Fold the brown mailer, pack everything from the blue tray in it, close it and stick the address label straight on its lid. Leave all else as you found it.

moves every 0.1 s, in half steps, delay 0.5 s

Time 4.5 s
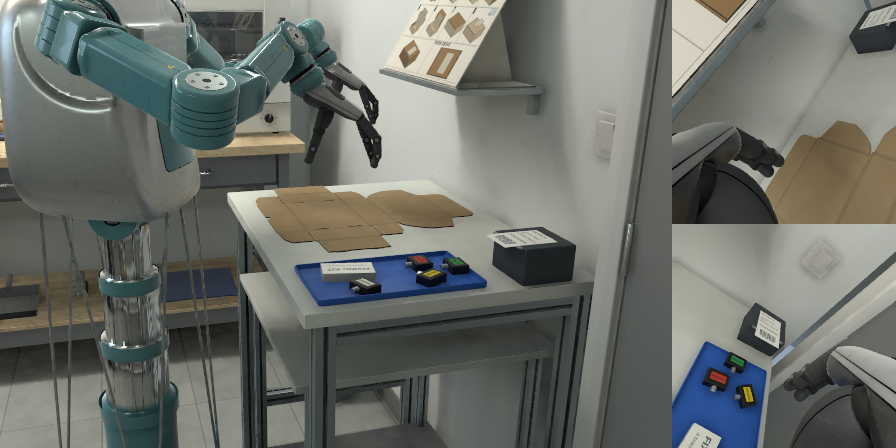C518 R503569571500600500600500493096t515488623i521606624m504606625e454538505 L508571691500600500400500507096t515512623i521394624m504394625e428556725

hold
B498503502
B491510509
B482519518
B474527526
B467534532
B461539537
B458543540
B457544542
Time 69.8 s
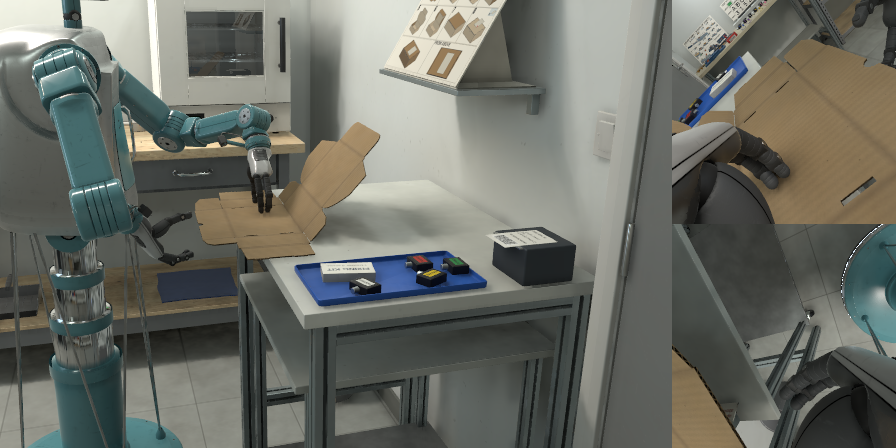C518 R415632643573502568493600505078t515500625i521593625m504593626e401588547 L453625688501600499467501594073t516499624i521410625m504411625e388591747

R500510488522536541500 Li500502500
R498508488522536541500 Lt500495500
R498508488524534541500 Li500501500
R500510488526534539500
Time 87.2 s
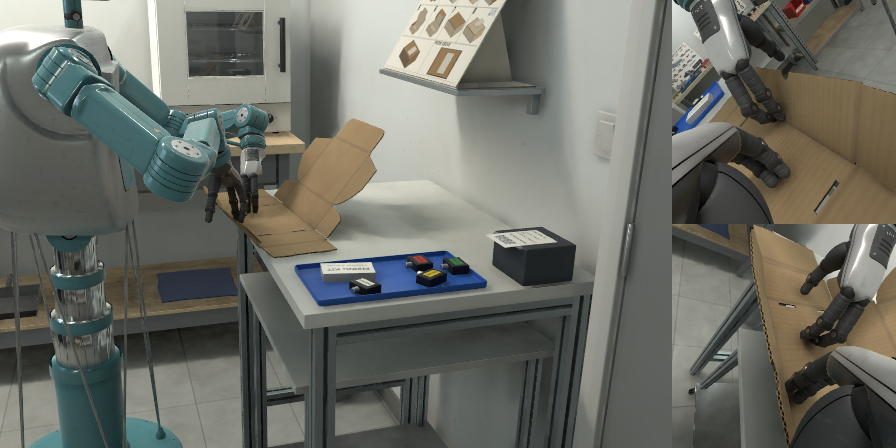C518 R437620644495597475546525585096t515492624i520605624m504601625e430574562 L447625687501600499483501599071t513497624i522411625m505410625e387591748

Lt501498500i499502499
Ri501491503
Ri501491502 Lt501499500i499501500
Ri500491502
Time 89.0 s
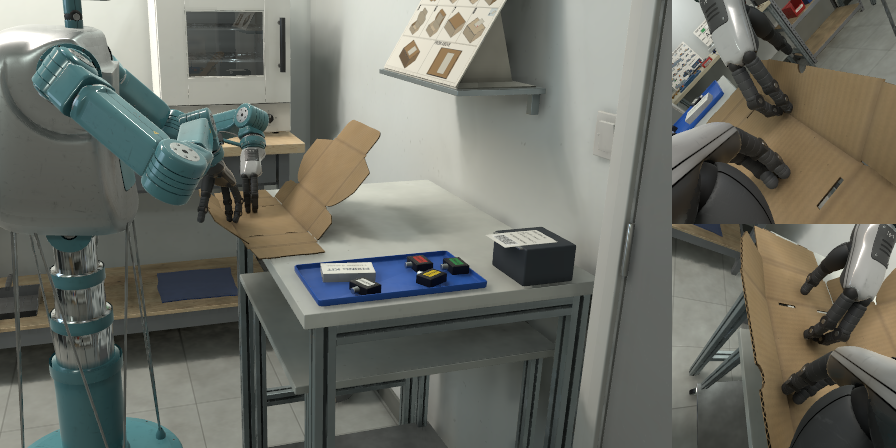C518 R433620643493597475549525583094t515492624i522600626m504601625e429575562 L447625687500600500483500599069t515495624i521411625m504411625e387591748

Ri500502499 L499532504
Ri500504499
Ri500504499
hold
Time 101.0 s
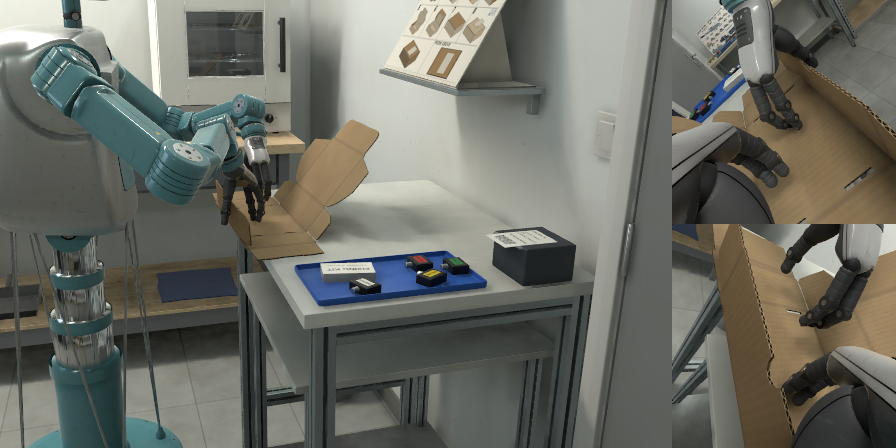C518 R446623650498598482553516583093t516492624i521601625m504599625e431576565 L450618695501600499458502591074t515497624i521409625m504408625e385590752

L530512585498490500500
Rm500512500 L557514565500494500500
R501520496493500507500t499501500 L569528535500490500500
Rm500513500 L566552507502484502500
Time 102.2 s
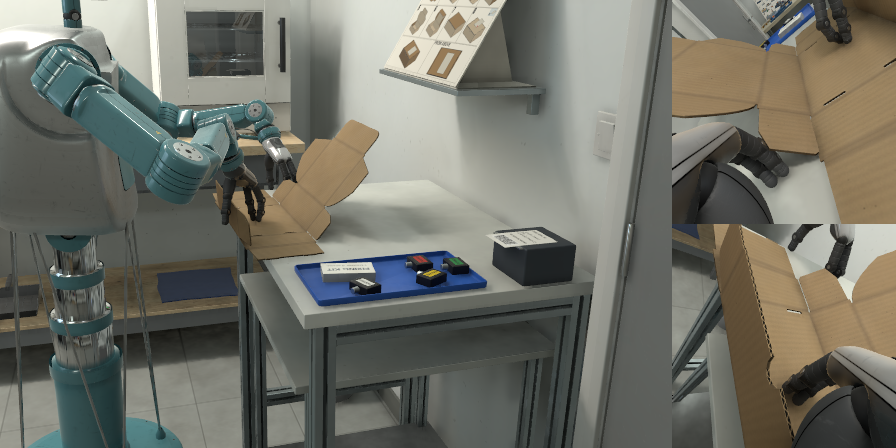C518 R446623649498598482553517583092t515494624i521602625m504600625e431575565 L463625725506600492437510577079t512502624i521408625m504408625e378587761

Rt500501500i500500499m500516498 L496482426498496500500i501499500
Ri500500499 L512492426498488500500e524522458
Ri500500499 L529504429498484500500m501498500e531524447
Ri500502498m500517498 L542516440500482500500
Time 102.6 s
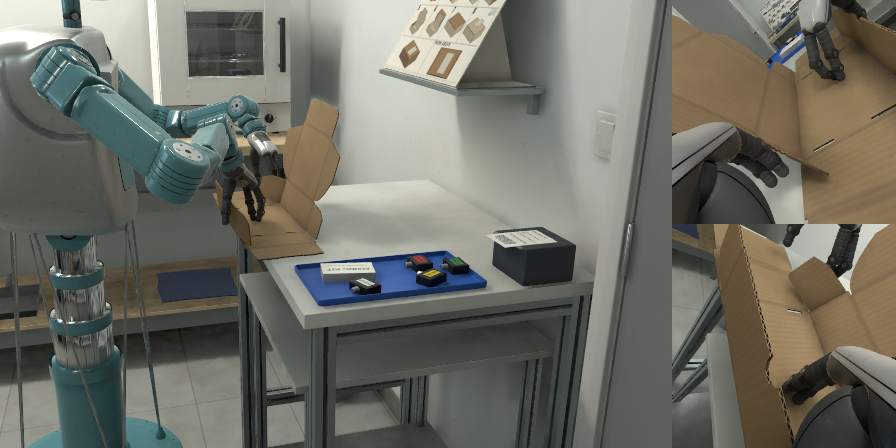C518 R446623649498598482553517583090t515496624i521602625m504600625e431575565 L454618715509599490437514576075t515498625i521409625m504408625e372590762

Ri500503498 L539518460500486500500i499500500
Ri500504497 L520510483m501498499
Rt500500501i500506497
Ri500506496m499517498
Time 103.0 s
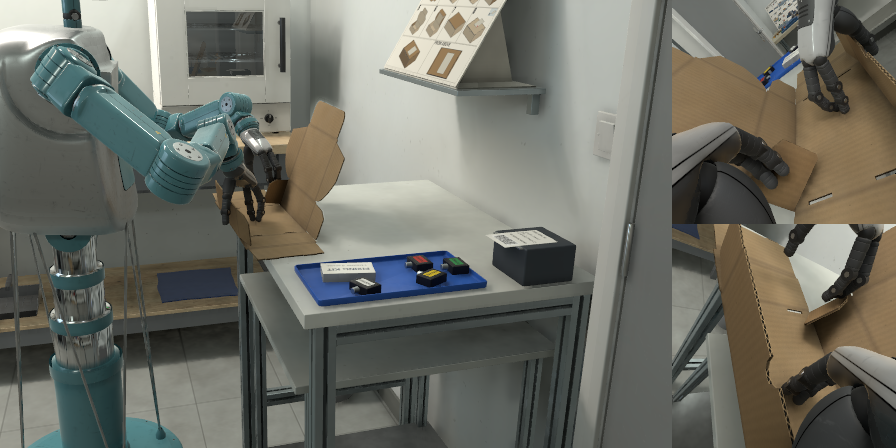C518 R446623649498598482553517583088t516497624i521599626m504601625e431575565 L454615697510599490431514571074t515498625i522408625m504410626e376594754

Ri500504498 Lm500498500
Rt500501500i500499502
Rt500501500i500496503m500515499 L492498515500504500500m499499501
Ri500496502 L473490536500512500500
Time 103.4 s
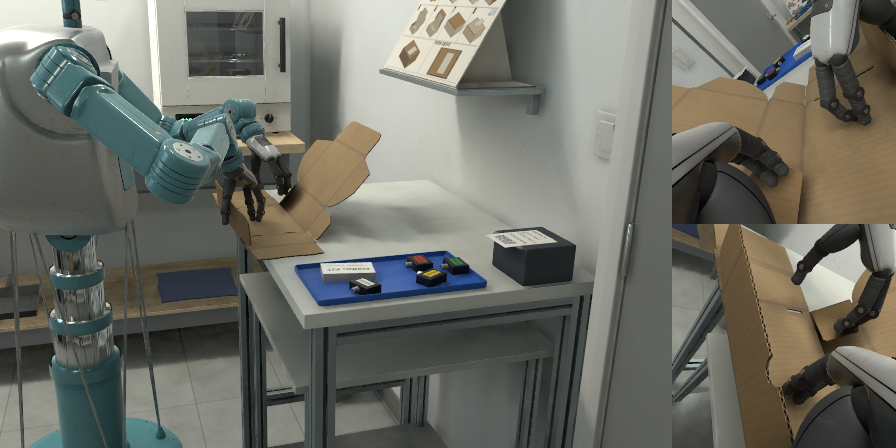C518 R446623649498598482553517583089t516497624i521601625m504601625e431575565 L459617692510599490427514567075t515498625i521408625m505409625e380595749

L463488556500518502500
L469494567500518502500
R502522500m500514499 L478498572500512500500m500501500
L484502573500506500500
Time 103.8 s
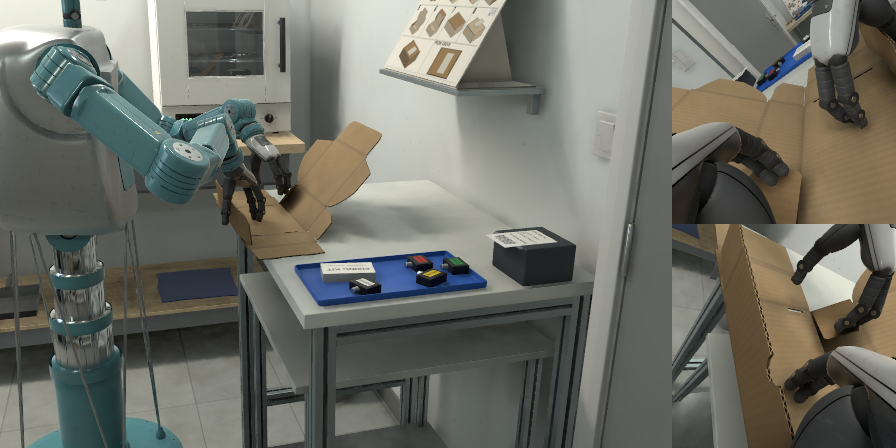C518 R446623649498598482553517583093t516496625i521606624m504603625e431575565 L459616692511599490428514567076t515498625i521408625m505407625e380595749

Rt499500500i500504499 L490504556
L498504527500502502500
Ri500503499
Rm501512499
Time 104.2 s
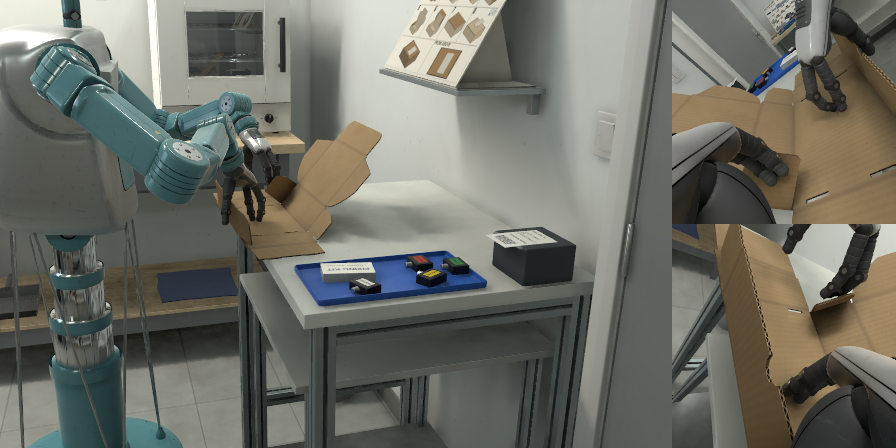C518 R446622649498598482553517583089t516496625i521599626m504603625e431575565 L452614704510599490436514575076t515498625i521408625m504407626e374592758

L502502502
Rt499501500m501511499
hold
Rm501510499 L505504503
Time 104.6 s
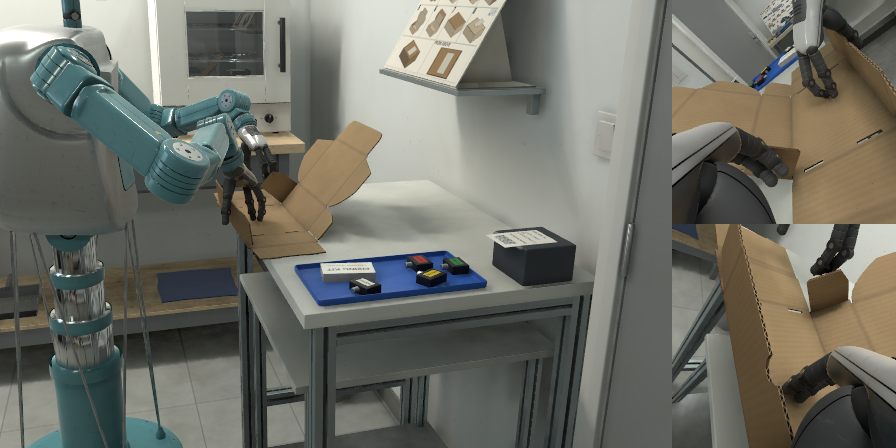C518 R446622650498598482553516583092t516496625i521602626m504604625e431575565 L449614713509599489437514577076t515498625i521408625m504408626e369589764

hold
L504502501
Rm501509499
hold
Rm501509500 L508502497
Rm501508500 L520502481
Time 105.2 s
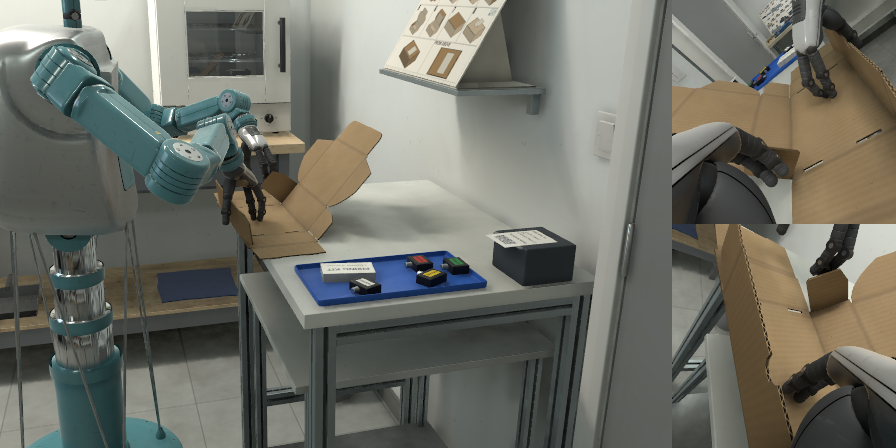C518 R446622650498598482553516583091t516496625i521602625m504604625e431575565 L449615713509599490437514577076t515498625i521408625m504408626e369589764

L532502465500498500500
L527500450500494500500
Rm501507501 L518498443500492500500
Ri501500500 L520502443500488500500
L529510447500484500500
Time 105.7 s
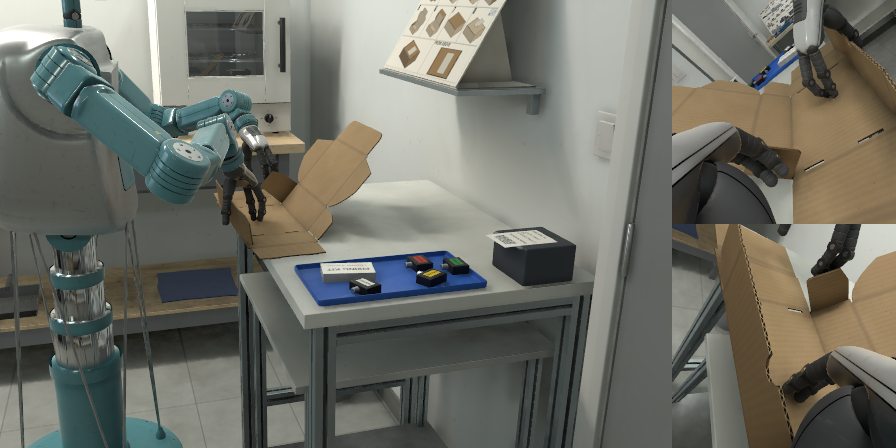C518 R446623650498598482553516583092t516496625i521602625m504604625e431575565 L450615713509599489437514577076t515498625i521408625m504408626e369589764

Rm501507501 L541520458500486500500
L542524470500490500500
Rm501506501 L528516484500494500500
Ri499500500
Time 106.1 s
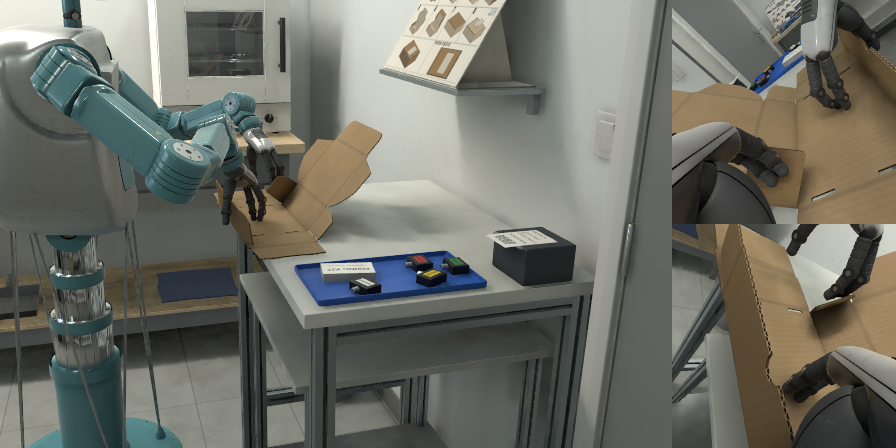C518 R446623650498598482553516583091t516496625i521602625m504603625e431575565 L455614702509599490434514574075t515498625i521408625m504408626e376591758

Rm501506500
Lm500499499
hold
L497500506
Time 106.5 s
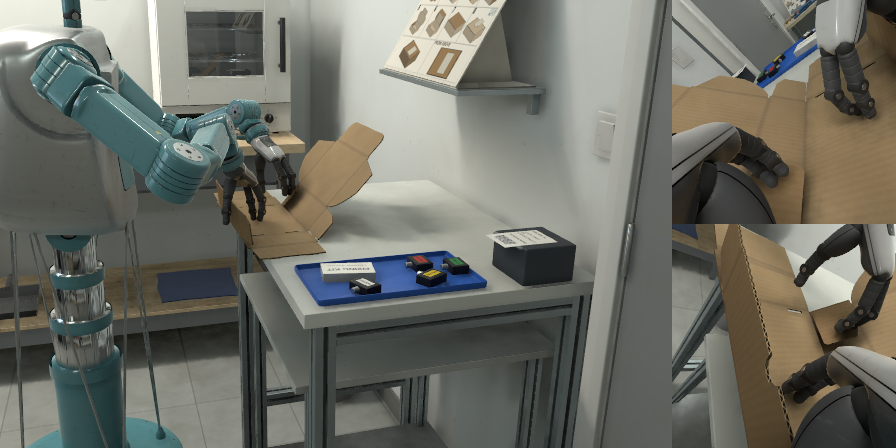C518 R446622650498598482553516583091t516496624i522602625m504603625e431575565 L463618693510599491427513567075t515498625i521408625m504409625e382594748

L477488521500506500500m500499500
Rm501505501 L459478538498514500500
L459482556498518500500
L469490569500516500500m500500501
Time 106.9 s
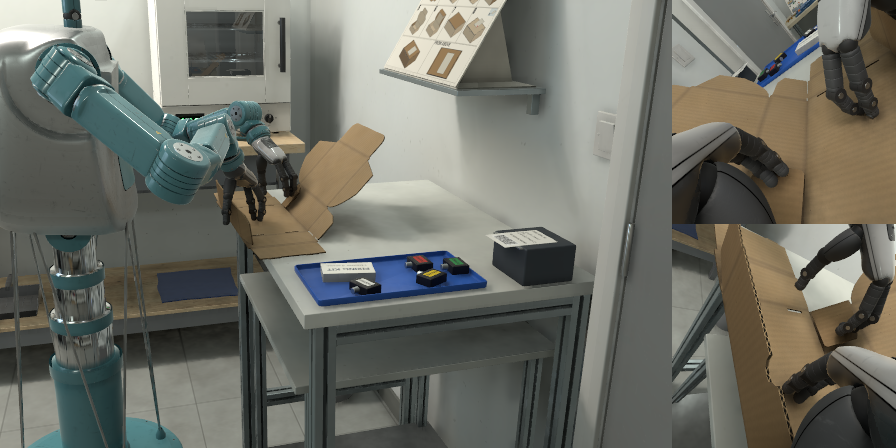C518 R446623650498598482553516583091t516496624i521602625m504603625e431575565 L463618693510599491427514567075t515498625i521408625m504408625e382594748

Rm501505501 L474498574500512502500
Rm501505501 L479500568
L490502542
Rm501504501
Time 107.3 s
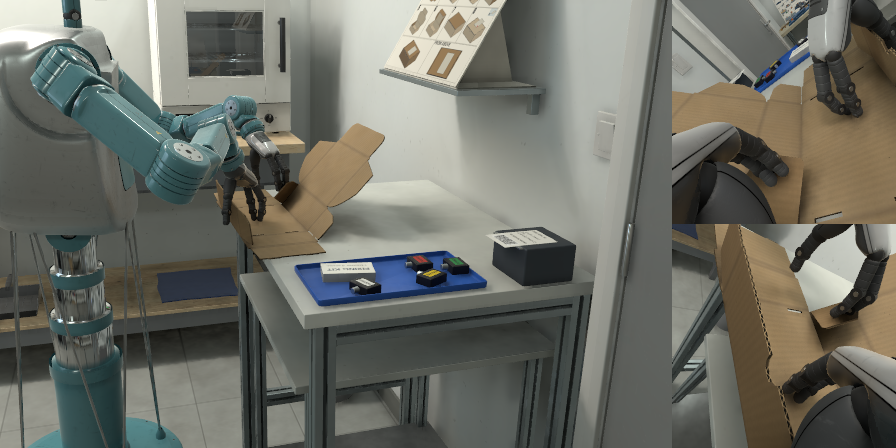C518 R446623650498598482553516583091t516496624i521602625m504603625e431575565 L456615699510599490432514572075t515498625i521408625m504408625e378593753

hold
hold
hold
hold
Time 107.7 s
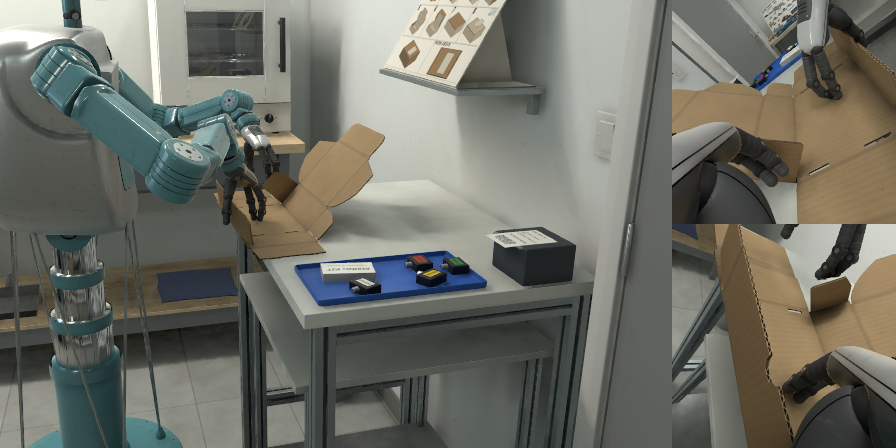C518 R446623650498598482553516583091t516496624i521602625m504603625e431575565 L451614713509599489437514576075t515498625i521408625m504408626e371589763

hold
hold
L459508512502506502500
L415516526504510501500e426496535
Rm501504501 L396518535505512503500e407486541
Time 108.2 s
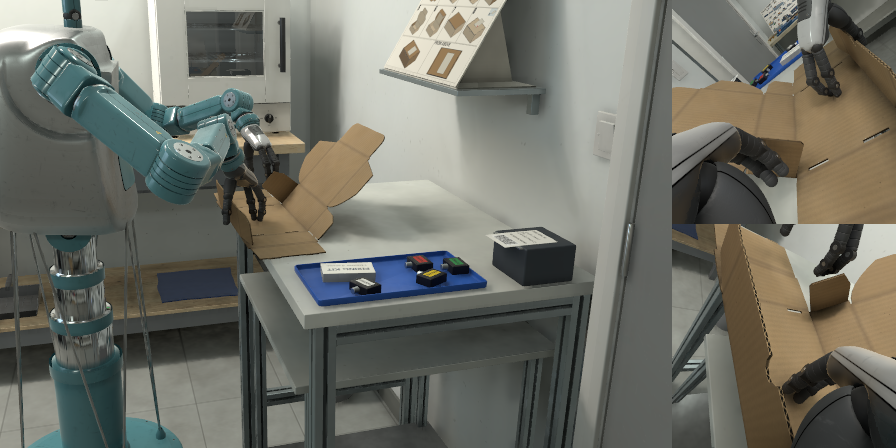C518 R446623650498598482553516583091t516496624i521602625m504603625e431575565 L451614714509599489437514576075t515498625i521408625m504408626e370589764

L397518530503512506500
Rm501503501 L399514514503510504500
L398512494502506502500
L403508473502506502500
L417510457500506502500
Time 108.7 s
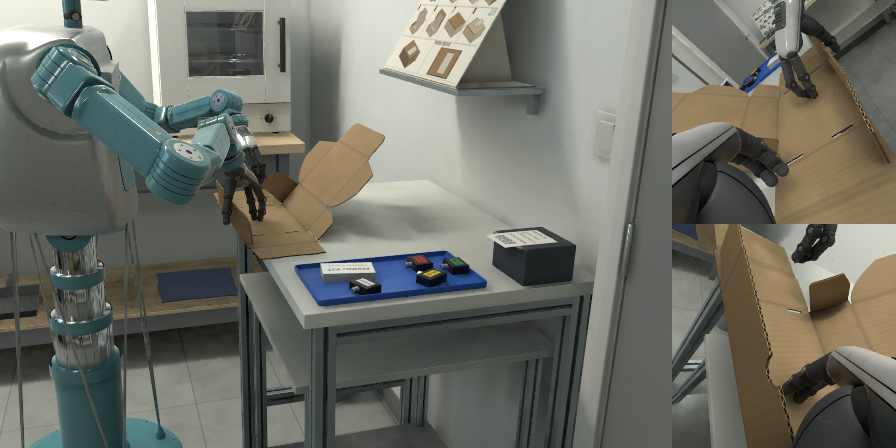C518 R446623650498598482553516583091t515496624i521602625m504602625e431576565 L439616717508599491440512579075t515498625i521408625m504408626e362588768

L461516439498508502500
L507518434496512501500
Rt500501500 L543512462494508497500
L560506494492504497500
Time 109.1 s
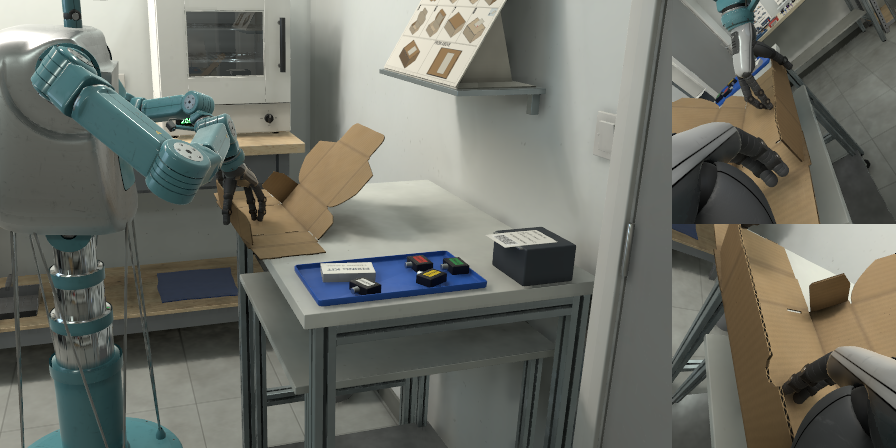C518 R446623650498598482553516583091t515496624i521602625m504602625e431575565 L414619718506600493445509583075t515498625i521408625m504408626e339580777

L565500505
L567498501498500498500
Rt500497500m501503501 L565496487
Rt500495500m501503501 L561494473m499500499
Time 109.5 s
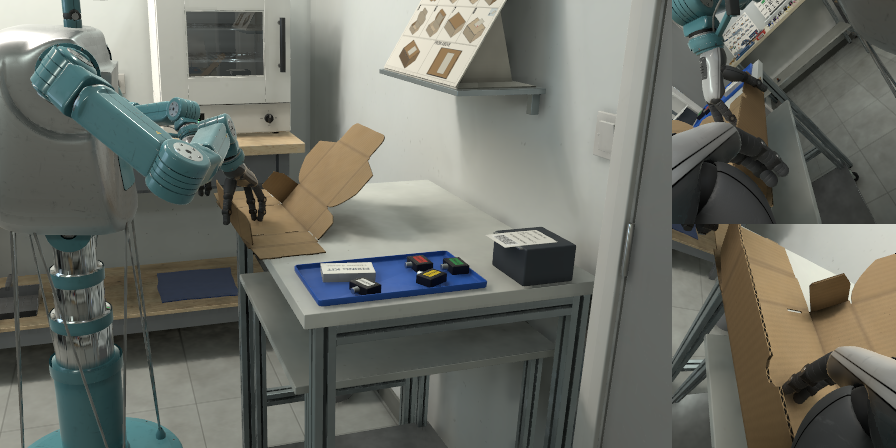C518 R446623650498598482553516583091t515496624i521602625m504602625e431576565 L413622706506599490451511586075t515498625i521408625m504408626e342586772

L555492462
Rt500498500 L546494455
L533496445
L518498441e535524459
